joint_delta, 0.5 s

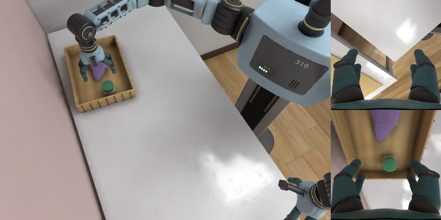R joints 106 87 -105 82 -89 91 26, 416 -562 131, 0 0 -100, -86 51 0, 100, tips 19 -59 132, 19 57 132, -19 57 132, -19 -57 132. L joints 124 63 -120 121 103 -83 69, 405 240 161, 0 0 -100, -97 -26 0, 112, tips 19 66 132, 19 -66 131, -19 -66 131, -19 66 131. Torso joints 634. Base. Camera 706 10 886, -37 -30 -88, -63 78 0

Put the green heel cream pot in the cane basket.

R536440551306476589363512t500493499i500509499m500509499r500491499 L500500500500500500500500t500500500i500500500m500500500r500500500 B500500500
